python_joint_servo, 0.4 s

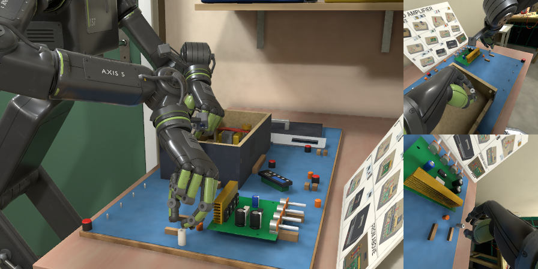R joints 34 69 -60 113 21 -89 70, 396 -454 59, -23 -38 -89, 86 -52 0, 16, tips 15 31 124, 24 62 125, 6 63 126, -10 41 66, -21 39 60. L joints 35 7 -60 103 40 -67 35, 350 -164 95, -30 -34 -89, -73 68 -1, 1, tips 15 -35 124, 16 -59 125, 7 -44 67, -10 -41 60, -21 -40 54. Torso joints 444. Base. Camera 532 -1081 390, -16 94 -29, 99 16 -1
right.servo_j([0.596, 1.205, -1.046, 1.970, 0.369, -1.560, 1.217])
right.gripper.move(0.016)
right.move_thumb(0.015, 0.031, 0.124)
right.move_index(0.024, 0.062, 0.125)
right.move_middle(0.006, 0.063, 0.126)
right.move_ring(-0.010, 0.041, 0.066)
right.move_little(-0.021, 0.039, 0.060)
left.servo_j([0.610, 0.122, -1.049, 1.790, 0.696, -1.162, 0.604])
left.gripper.move(0.001)
left.move_thumb(0.015, -0.035, 0.124)
left.move_index(0.016, -0.059, 0.125)
left.move_middle(0.007, -0.044, 0.067)
left.move_ring(-0.010, -0.041, 0.060)
left.move_little(-0.021, -0.040, 0.054)
torso.move(0.444)
base.move(0.000, 0.000, 0.000)

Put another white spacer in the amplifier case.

right.move_ring(-0.010, 0.041, 0.065)
right.move_little(-0.021, 0.040, 0.060)
left.servo_j([0.599, 0.121, -1.063, 1.772, 0.694, -1.152, 0.592])
left.gripper.move(0.000)
left.move_thumb(0.016, -0.039, 0.123)
left.move_index(0.017, -0.055, 0.124)
left.move_ring(-0.010, -0.042, 0.060)
left.move_little(-0.021, -0.041, 0.054)
